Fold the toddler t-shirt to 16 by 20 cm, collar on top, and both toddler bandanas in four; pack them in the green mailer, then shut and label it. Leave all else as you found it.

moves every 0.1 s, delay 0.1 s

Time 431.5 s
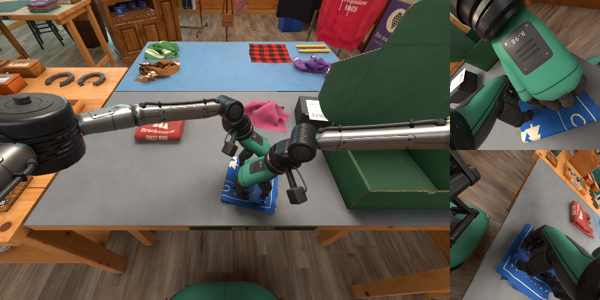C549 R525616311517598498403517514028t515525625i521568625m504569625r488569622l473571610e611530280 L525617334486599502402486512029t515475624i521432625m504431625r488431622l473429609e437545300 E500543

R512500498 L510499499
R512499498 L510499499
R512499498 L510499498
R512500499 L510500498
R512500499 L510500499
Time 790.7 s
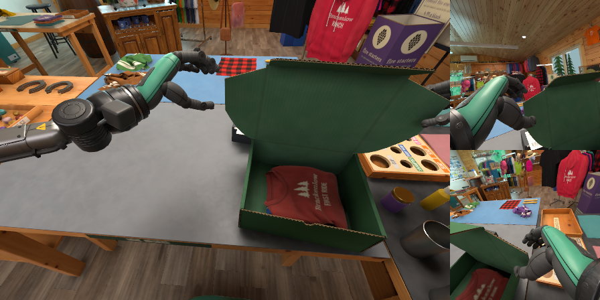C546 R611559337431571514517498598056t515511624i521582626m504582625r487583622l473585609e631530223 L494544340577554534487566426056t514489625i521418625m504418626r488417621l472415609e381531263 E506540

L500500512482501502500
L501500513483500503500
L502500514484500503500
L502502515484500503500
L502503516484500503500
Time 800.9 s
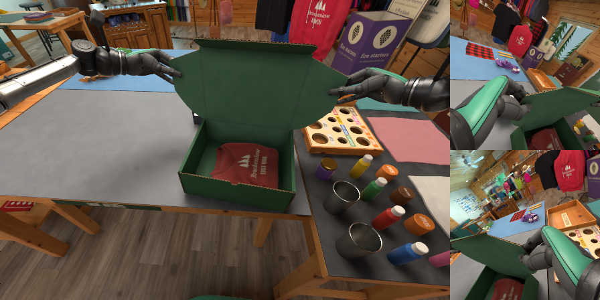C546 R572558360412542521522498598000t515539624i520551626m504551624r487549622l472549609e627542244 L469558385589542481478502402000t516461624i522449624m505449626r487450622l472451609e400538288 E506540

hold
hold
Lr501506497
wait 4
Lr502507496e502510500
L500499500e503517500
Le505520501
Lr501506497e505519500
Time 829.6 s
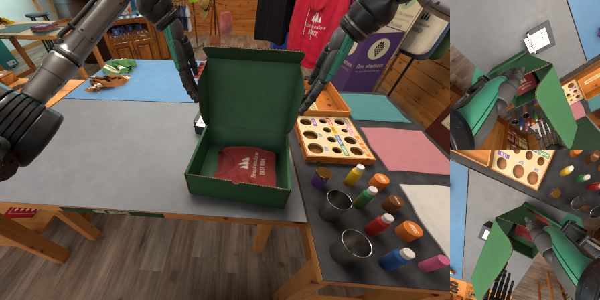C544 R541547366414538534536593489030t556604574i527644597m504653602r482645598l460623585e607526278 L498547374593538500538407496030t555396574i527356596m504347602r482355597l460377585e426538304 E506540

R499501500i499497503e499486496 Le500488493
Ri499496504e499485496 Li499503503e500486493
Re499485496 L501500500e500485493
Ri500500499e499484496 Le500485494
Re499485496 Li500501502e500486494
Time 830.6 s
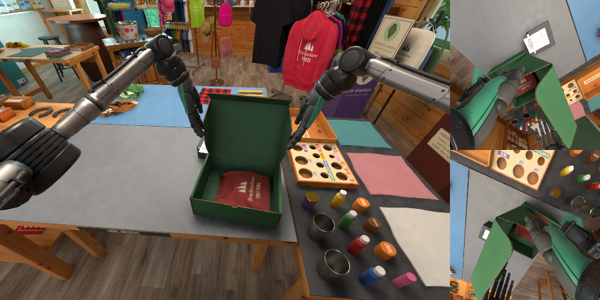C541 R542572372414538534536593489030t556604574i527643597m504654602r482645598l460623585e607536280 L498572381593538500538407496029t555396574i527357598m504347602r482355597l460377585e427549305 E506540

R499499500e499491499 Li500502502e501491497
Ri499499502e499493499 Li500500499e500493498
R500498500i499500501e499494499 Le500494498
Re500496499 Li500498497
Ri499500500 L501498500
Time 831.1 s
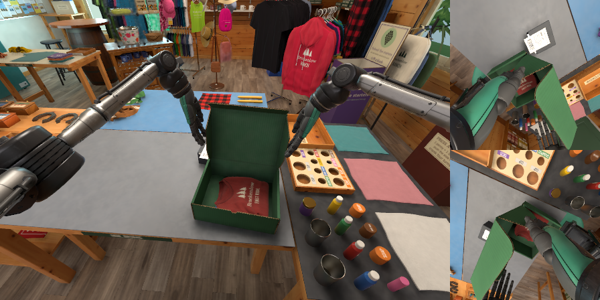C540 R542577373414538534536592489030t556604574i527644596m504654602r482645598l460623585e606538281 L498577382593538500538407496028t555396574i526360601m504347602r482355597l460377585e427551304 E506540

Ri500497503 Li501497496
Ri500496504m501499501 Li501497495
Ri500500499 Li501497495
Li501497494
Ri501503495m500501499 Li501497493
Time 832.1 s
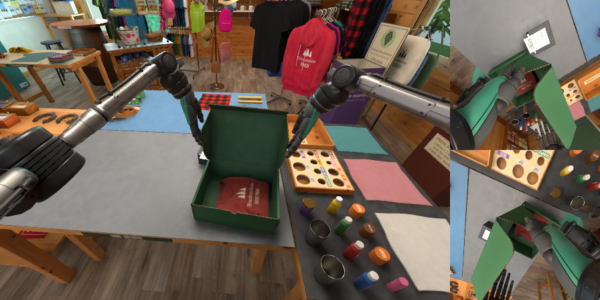C540 R542577373414538534536592489030t556604574i527644596m504654601r482645598l460623585e606538281 L498577382593538500538407496031t555396574i528354590m504347603r482355597l460377585e427551304 E506540

R497499501498495501500i500499501 L503499500497504500500i499501503
R495498502496493501500i499499502 L505499501495507501500
R496498503494492501500m500499501 L506499501494509501500i499502504
R496498504493490502500i499499502 L507499502493510501500i500502504
R496499504493489502500 L506499502493510501500t503501500i500503504
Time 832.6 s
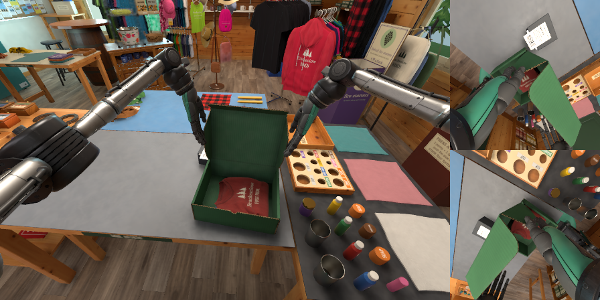C540 R540577374410539521536592486030t556604574i527645594m504653602r482645598l460623585e600538286 L500577382591538486539408499031t555396574i527354592m504347602r482355597l460377585e438545308 E506540

R496498504494489502500i500498503 L506499502494510501500i500502504
R498498504496491501500i500498503 L504499501496508500500t502501500i500502503
R499498504500494500500t499500500i500498504 L502498500499505500500t501500501i500502503
R501497503503497500500t499500501i500498504 L501498501502503500500t501500501i500501501
R501497503505499500500t501500501 L500498504505502499500
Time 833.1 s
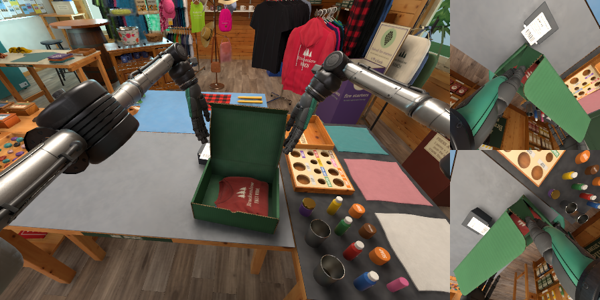C540 R540576375408538507537592487029t554604574i526644597m504653602r482645598l460623585e591537291 L501576382589538474539408499029t557396573i527357597m504347602r482355597l460377585e455534309 E506540

R502497504506502499500 L500497506505500499500t497500502
R502498506505504499500i501499501 L499498507505497499500t499501502
R503498507504506499500t501500500 L500498507504494500500t499501502
R502498507504506499500t499500500i502500500 L500499507503493500500t499500501i500501501
R502498507504507499500t501500500i502501499 L501498508503493499500i500501502
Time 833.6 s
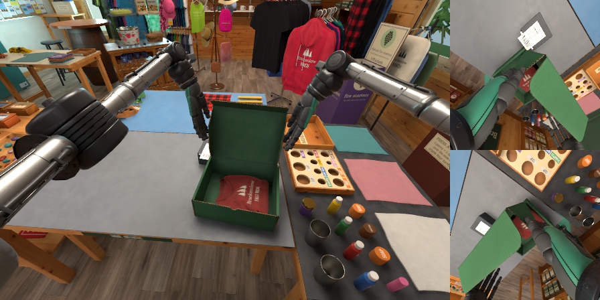C540 R541575379410539517539592491029t556604574i527642599m504653602r482645598l460623585e594537289 L501576386590540483539408495030t555397575i526356596m504347602r482355597l460377585e448538310 E506540

R503498508503507499500 L501498508503493499500t500499499
R503499508501507499500t501500500i501500499 L500499508502494500500t501500499i501501502
R503500508501506499500i501500499 L500500508501494500500
R503500507501505500500t499500500i500500498m501500500 L500500508501495500500t501500500m501500500
R503500507501505500500t501500500i500501497 L499500508501495500500t499500500i501502502
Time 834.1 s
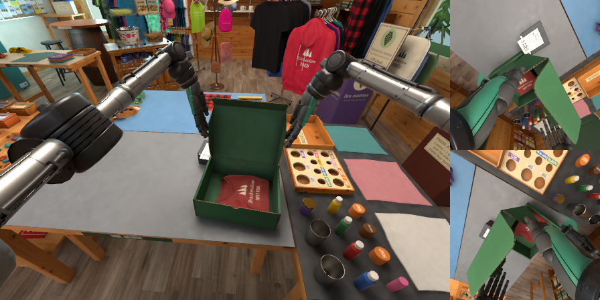C540 R543575383413540528539592489029t556604574i527641600m504653602r482645598l460623585e595536289 L501575391591540494540408497030t557396575i527357597m503346602r482355597l460377585e446539310 E506540

R503500506501504500500t499500500i500502496 L499500508501496500500t499500500i501500500m502500500
R502500505501503500500i500502496 L500500506501497500500t501500500i500500499
Ri501502495 Lt500499500
Ri501503494m500500501 Lt499499500m501501501
R499500500500500500500i500503495 Li500499499m501502502
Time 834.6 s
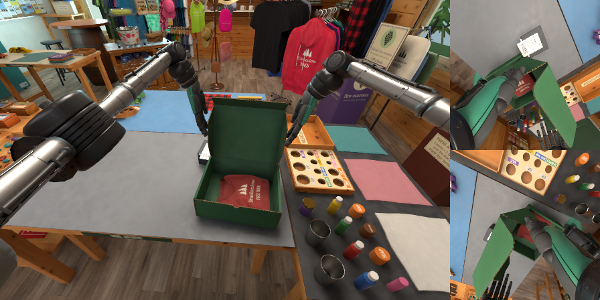C540 R544575385414540531539592489031t556604574i527643595m504655600r482645598l460623585e595536289 L501575393591540498540409497030t557397574i527357597m505346601r482355597l460377585e448538310 E506540

Ri499501500 Lt495498500
Rm500499501 Lt497499500
R499500499m500498502 L500500499t501500500
R498500498500499501500 L501500497m501502502
R496500497499498501500 L501500496499501499500
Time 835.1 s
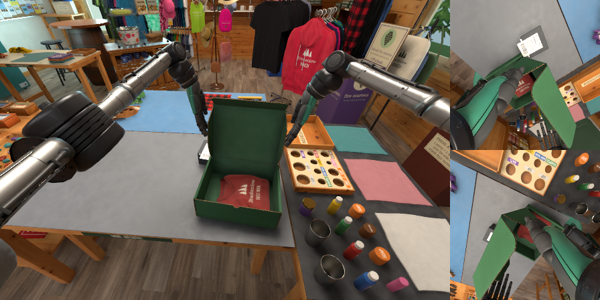C540 R543575384414540531539591489029t556604574i526644596m504652604r482645598l460623585e595536289 L501576392591540498540409497030t555396574i527356596m505346601r482355597l460377585e446539309 E506540

R495500496499498501500 L501499494498502499500t499500500m500502503
R494500494499498502500 L501499493498502499500t501500500m500503503
R495500492499498502500m500501497 L500500491499502499500t501500500
R495500490501497501500m500501497 L500501489501502498500t501500500m500503503
R494500488503497501500m500501496e513500491 L499501487503503498500m499503503
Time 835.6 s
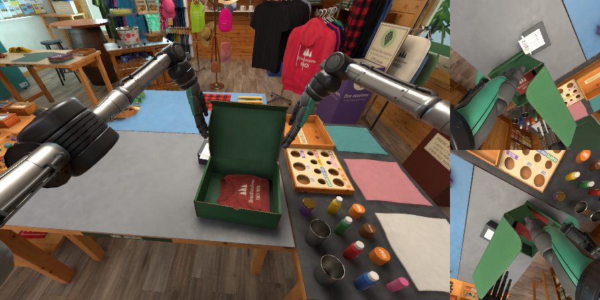C540 R540576380412539527538592490030t556604574i526644597m504652604r482645598l460623585e596537288 L501576388592539494539408497030t556396574i527356596m505347602r482355597l460377585e442543309 E506540

R494502483508498500500 L498502482508502497500t501500500m499502503
R494503478514498500500m500501496 L498503477513502496500e451528483
R494506475518498499500m500500498 L498505474516501494500m499502503
R493505476518499499500 L499505475517502494500t499500500
R493505484516500499500i501499501m500499502 L500505482515501495500m500501501
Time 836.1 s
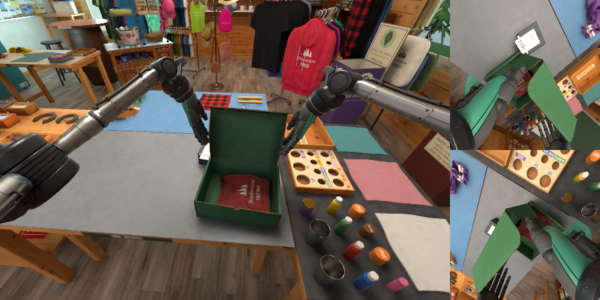C540 R538578371412533534540591514031t556604574i527645595m504654598r482645598l460623585e610540278 L500578378594533500532409473029t557396574i527356596m504348603r482355597l460377585e420556301 E506540

R493504492513501500500 L502505490513500496500t499500500m500501501
R492504498510501500500 L505504495510498496500
R492504500509502500500i500497503m500499502 L507504496509497496500
R491504500509503500500m500499502 L508503497508497497500m500500501
R491503499509503500500i500497503m500498503 L509503497508498497500
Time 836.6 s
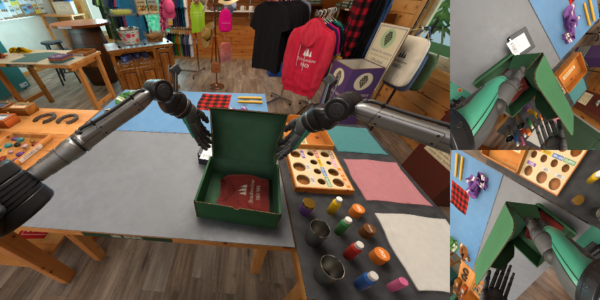C540 R534579370414528542541587528030t556604574i527644596m504653601r482645598l460623585e614542273 L503580375596528509529413460030t556396574i527356596m504347603r482355597l460377585e413561294 E506540

R491502500507503500500m500500501e500499500 L510502498507497498500m501500500
R491502501506503500500i499497503m500499502 L510503498506497498500i500501501
R491502503504503499500i499497504m500501500 L509502500504497499500
R492503504503504499500i499497504 L509503501503497499500i499502502m500500499
R492501506502504499500 L509501503503496500500i499502502
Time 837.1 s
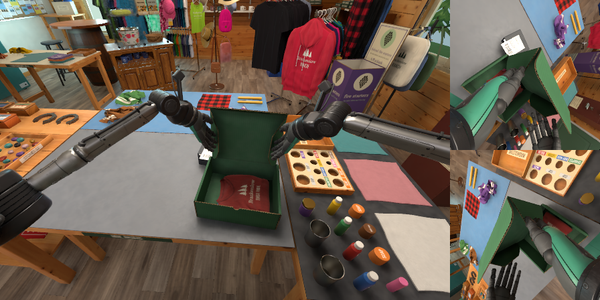C540 R530581371417525550545583533030t556604574i527643597m504654602r482645598l460623585e613542274 L508581375595525517530417453030t556396574i527356596m504347602r482355597l460377585e413564293 E506540

R492501507502503499500m500501499 L510501504503496500500i499502503m500501500
R493501508502503499500m500501498 L510501505502497500500m500500501
R493502508502503500500i498498502 L509501505502498500500m500500501
R494501507501503500500 L508501505501498500500
R495501506501502500500m500501498 L507501504501498499500i499503503
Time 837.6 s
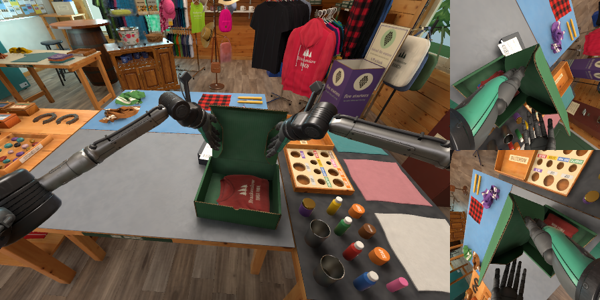C540 R527581375421526555549581533029t556604574i526643597m504652604r482645598l460623585e609543277 L512581378594526523534419452030t556396574i527355596m504347603r482355597l460377585e416565294 E506540

R497500504m500501498 Lm500500499
Rm500502497
Ri500499502m500502497 L501500500500500500500
R499500500
Li500502502
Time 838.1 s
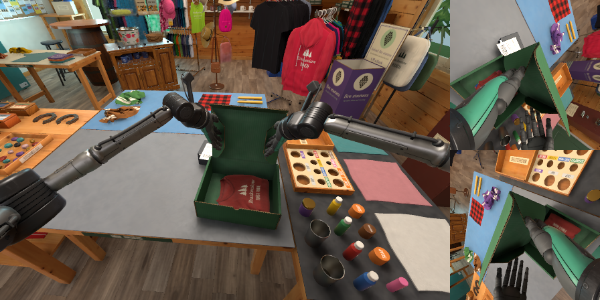C540 R527581375421525556549581533029t556604574i526643598m504651605r482645598l460623585e608543278 L512582378594525524534419452030t556396574i526357597m504347602r482355597l460377585e417565295 E506540

Ri501500501m500503496
Ri501500499
Ri500499500m500504495 L501499500
Ri500499501m500503496 Li500502503
R500499500i500500499m500503496e501501501 Le498501502
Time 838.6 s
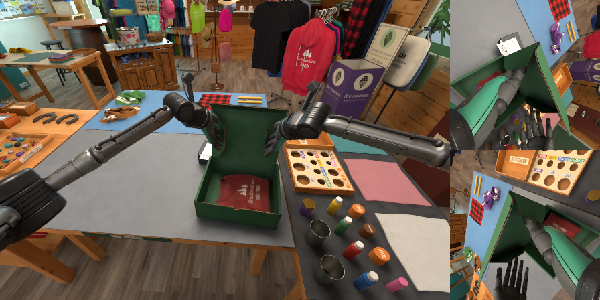C540 R527581375421525556549581533028t556604574i527642599m504652604r482645598l460623585e608543278 L512582378594525524534419452030t556396574i526357597m504347602r482355597l460377585e417565295 E506540

Re502504501 L500499500i500502502e497504503
Ri500501498m500504495e502508501 Le498508503
Ri500502497e502509501 Li500501501e499510504
R500498501i500502496m500503497e502510501 Le499511504
Ri500502496m500503497e502512502 Le499513505
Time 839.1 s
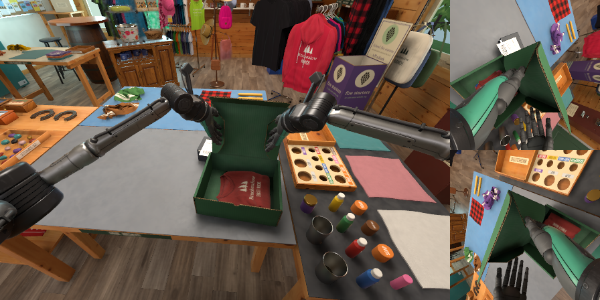C541 R527575374421525556549581533029t556604574i527641600m504654602r482645598l460623585e609540278 L512575377594525524534419452030t556396574i527357597m504347602r482355597l460377585e417562295 E506540

Ri500502495m500502497e502513502 L500497500e499513506
Ri500503495m500501499e502514502 Le500515506
Ri500503494e502515503 L501498500e500515507
Ri500502495e502515503 Le500515507
Ri501502495m500499502e502516503 Le500516507
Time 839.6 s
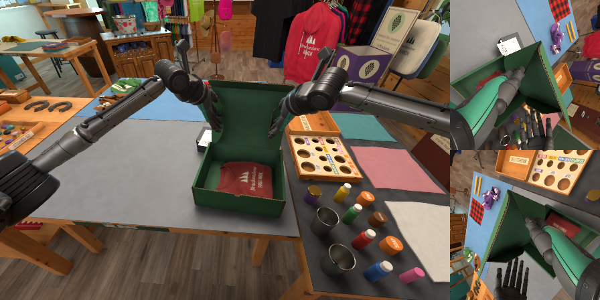C542 R527563372421525556549581533032t556604574i526645592m504656599r482645598l460623585e610536277 L512563375594525524534419452030t556396574i527357597m504347602r482355597l460377585e416558296 E506540

Ri500499501m500498502e502515504 Le500515507
Ri500498504m500499501e502515504 Le500515508
Ri500498505e502516504 Le501516508
Rm501497502e501516505 L500500500i500501501e501516508
Ri500499503m501497503e501515505 Le501515508
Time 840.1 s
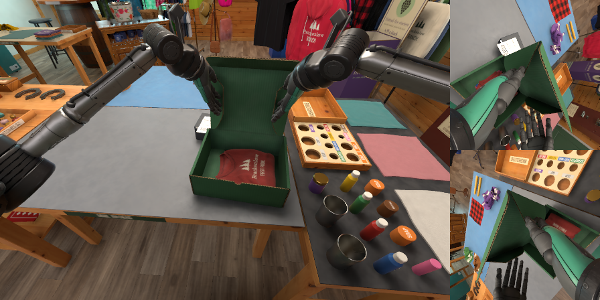C544 R526550368421525556549581533031t556604574i527645594m504654601r482645598l460623585e610530275 L512550371594526524534419452030t556396574i527357597m504347602r482355597l460377585e416552296 E506540

Rm501497503e501515505 Le501515508
R499500500i500498503e501513505 L501500500e501513508
Rm500497503e501510504 Le501510506
R500501501i500499501m500497503e500508503 Le501508504
Ri500499501m500499502e500506502 Le501506503
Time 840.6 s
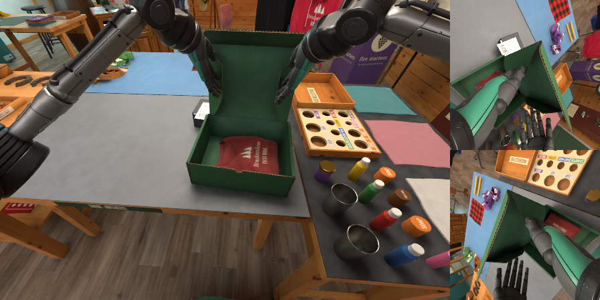C546 R526541365421525556549581533029t556604574i527644596m504652603r482645598l460623585e611527273 L511541368594525524534419452030t556396574i527357597m504347602r482355597l460377585e417548297 E506540

L500502500
R499501500i500498502 L500501500
Rm500499500
Rm500499500
Rm500500499
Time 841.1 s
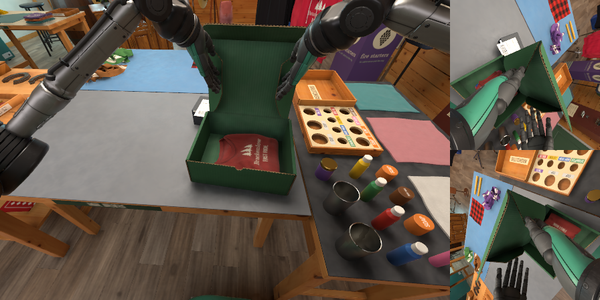C546 R526540365421525556549581533029t556604574i527643597m505652603r482645598l460623585e611527273 L511540367594525524534419452030t556396574i527356597m504347602r482355597l460377585e417548297 E506540

Rm500499501 Li499501502
Rm500501499
R501501499i499499502 L500501499
R502501496500499500500m500502499 L498501497501501500500i500501501
R504501494501498499500 L495502496501502500500i500501501
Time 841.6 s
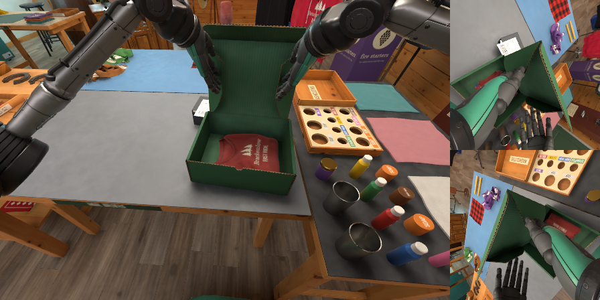C546 R526540364421525555549581533030t556604574i527643597m505653602r482645598l460623585e611527273 L511540367594525524534419452030t556396574i526357598m504347602r482355597l460377585e416549297 E506540

R505501493i500499500 L493501495501502500500i500501501
R505501492501498500500i500499501 L493501494500502500500i500500499
R506501492500498500500i500500499 L493501494501503500500
R507501491500497500500i500501499 L492501494501503500500i500499498
R508501491500497499500i500501498 L491501494501503500500
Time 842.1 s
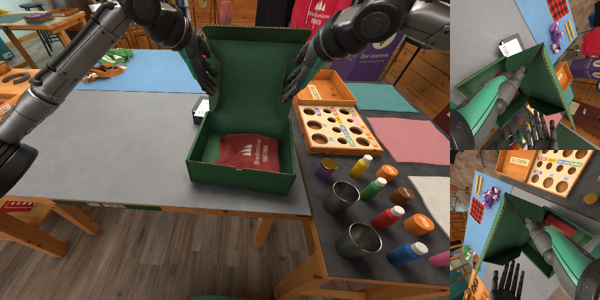C546 R529541359419526553549580536029t556604574i526642599m505654602r482645598l460623585e615528269 L507541364595526520533420449028t556396574i526359600m504347602r482355597l460377585e412550294 E506540

R508501491501497499500i501501497 L489501494501503500500i500498496
R509501491501497499500i501501497 L489501495501503500500i500498496
R510502491501497499500i501502496 L488501496501503501500i500498495
R511502492501496499500i501502496 L488502496502504501500i500497494
R512502492501496498500i500503495 L487502497502505501500i501497494
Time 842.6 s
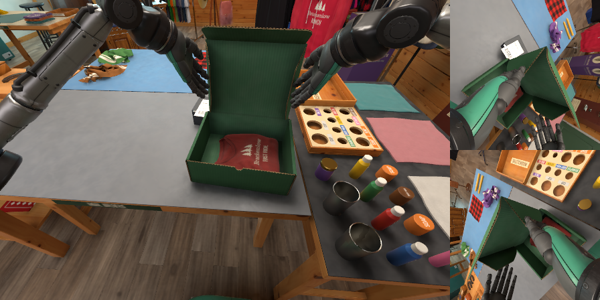C546 R534541355417527549548578539029t556604574i527641600m505654602r482645598l460623585e619529263 L501541361595526516531422446029t556396574i526357597m504347601r482355597l460377585e407550291 E506540

R512502492502496497500i500504493 L486503497502505502500i501499498
R513503491502495497500i500504492 L485503498503505502500i500502503m500500501
R514504492502495497500i501505491 L484504498503505502500i500502504
R516503493502495497500i500501497 L483503499503505502500i500502503
R517502495502495497500i500498503 L482502500503505503500i500499500
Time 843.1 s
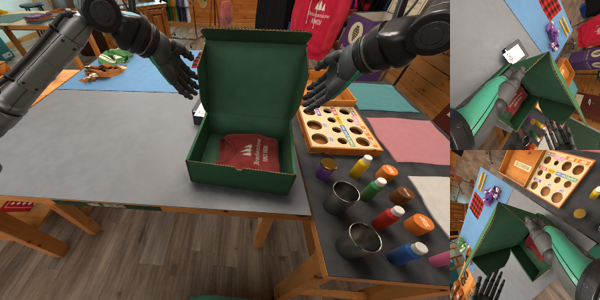C546 R541543351415530543549574547031t556604574i527646592m505654602r482645598l460623585e623530256 L493543360595529509528426439029t556396574i527358598m504346602r482355597l460377585e402551286 E506540

R520500496504496497500i500496506 L480500502505504502500
R522497497507498497500i500498504 L477497503508502500500
R525494497510500497500i500500501 L475494505511500499500
R527491497512500497500 L473491507512499499500
R525492499512499496500 L477492508512500499500
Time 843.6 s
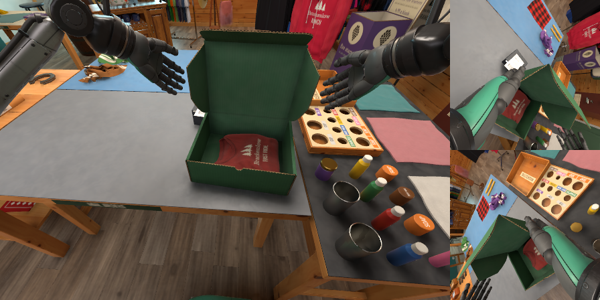C546 R554540349415528545552563558030t556604574i527644597m505654602r482645598l460623585e627530246 L481541363595528512527437427030t556396574i527356596m504347602r482355597l460377585e395551280 E506540

R521495501510496496500 L482495509511503500500
R516498503509493494500 L488498511511506502500
R514499505509489493500 L491499512510509505500
R513499507508487491500 L493500512510511506500
R512500508508486491500 L494499513510512506500
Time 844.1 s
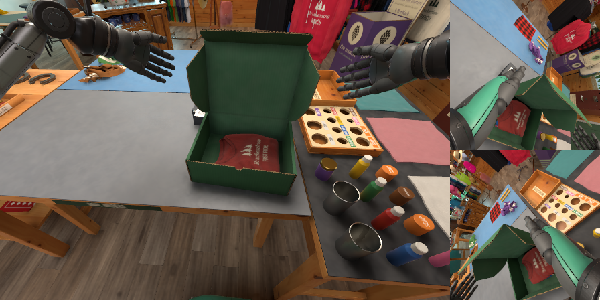C546 R561540351412532535547547575030t556604574i527644597m505654602r482645598l460623585e629531240 L475540368595532503519453414030t556396574i527356596m504347602r482355597l460377585e394551278 E506540

R511500509508486491500 L494500514510512506500
R510501510507486491500 L494500514509511506500
R510501512507487491500 L495501514509511506500
R509502513507487492500 L496501515510511506500
R509503514507487492500e496500513 L497503516510511506500
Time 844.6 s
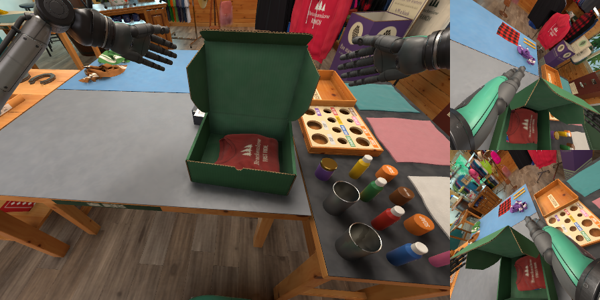C546 R566541356411541520535532588030t556604574i527644597m505654602r482645598l460623585e628533245 L473541374591541492506468405030t556396574i527356596m504347602r482355597l460377585e399552284 E506540

R508503514507488492500e495500516 L498503516509510506500e512496513
R507503515507488492500 L498504516508510506500
R506504515507488492500 L498503516509509506500
R506505516507489492500 L499505516508509505500
R505505516506489493500 L500505516508509505500
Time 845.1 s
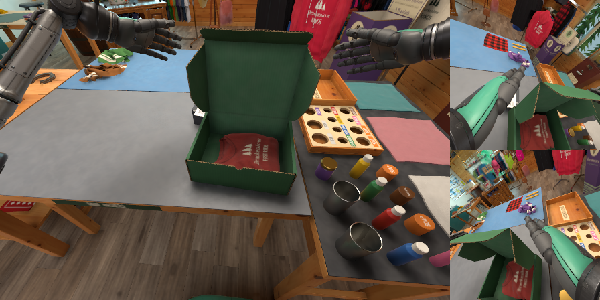C546 R569543363414551507518517597030t556604574i527644597m505654602r482645598l460623585e624533254 L471543382584552483491483402030t556396574i527356596m504347602r482355597l460377585e407549291 E506540

R504506516506490493500 L501506515508509505500
R503506516506490493500 L501506515507508505500
R503506515506491493500 L501506515507508504500
R503505515505491494500 L500506515507507504500
R503506514505492495500 L500507514506506504500
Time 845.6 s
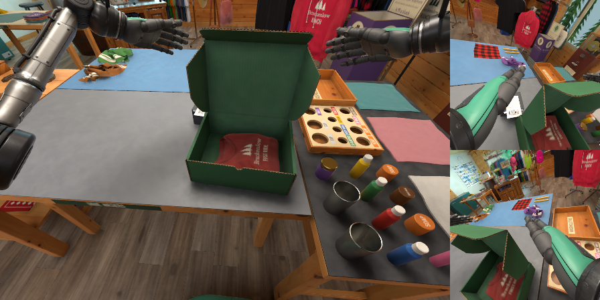C546 R572546371421561497500505600030t556604574i527644597m505654602r482645598l460623585e618535265 L471547390576561478476495403030t556396574i527356596m504347602r482355597l460377585e416545298 E506540

R502506514504493495500 L501506513506506504500
R501507512504494495500 L502506512505506503500
R501505512504494496500 L502505511505505503500
R501504508503495497500 L501504507503503502500
R500502504 L500502503
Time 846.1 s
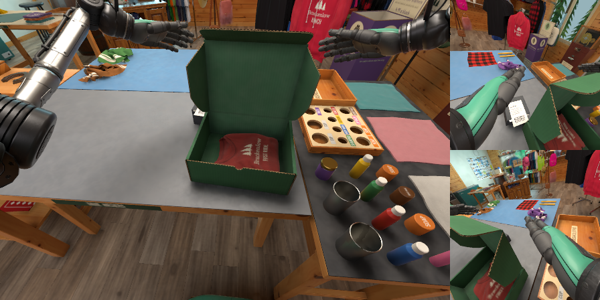C546 R572549376426566493490500600030t556604574i527644597m505654602r482645598l460623585e611535273 L472550395571566476468500405030t556396574i527356596m504347602r482355597l460377585e425539302 E506540

hold
L500499500501500501500
hold
L501499500500500500500
Li500501501
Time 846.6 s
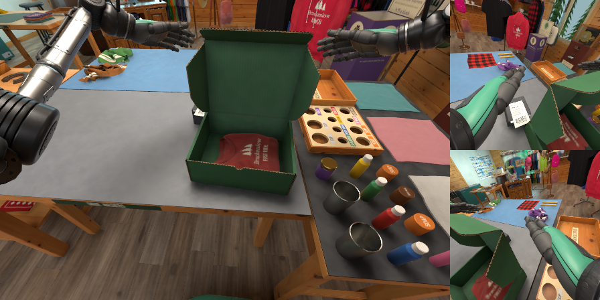C546 R572550376426567493490500600030t556604574i527644597m505654602r482645598l460623585e610536273 L472550395571567476468500405030t556396574i527356596m504347602r482355597l460377585e426539302 E506540

Lt510507505i499505506m500502502r500501501
Lt522532521i497516516m500510509r501506506l501501502
Lt514562538i496526521m500530519r502514513l504506507
Lt479585545i496527519m500534519r504527519l508512513
R500499500 Lt442585529i497519511m500533512r504527517l509514513
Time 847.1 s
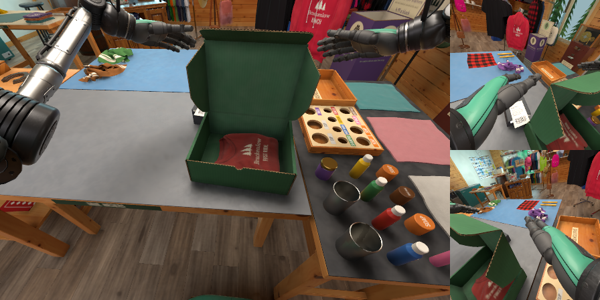C546 R572550376426567493490500600030t556604574i527644597m505654602r482645598l460623585e610536273 L472550395571567476468500405062t571454612i523381618m504374621r485370611l464383592e426539303 E506540

Lt446555512i498513506m500520505r503521510l507510508
Lt468529498r501512505
Ll502504503
Rl500501498 Lt495505499
Rt510492504i499495505m500497502 Lr500501500
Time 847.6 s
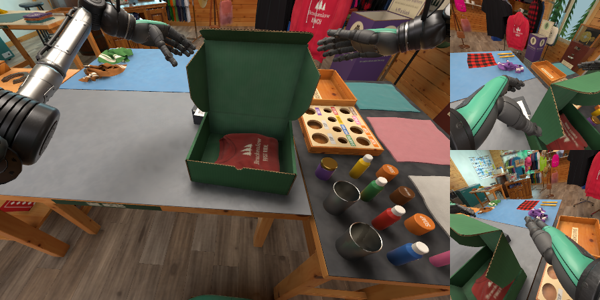C546 R572549376426567493490500600030t556604574i527644597m505654602r482645598l460623585e610535273 L472550395571567476468500405096t517512623i521394624m504394626r487393622l471396602e426539303 E506540

Rt523468520i497484515m500490509r501495506l501501499 Lt498500500
Rt514438538i496475521m499475518r503484514l503496505
Rt480415545i495469521m499466518r504477517l508489511
Rt441414530m500465513r504471517l509486513
Rt446445512i498487506r503479510l507490509
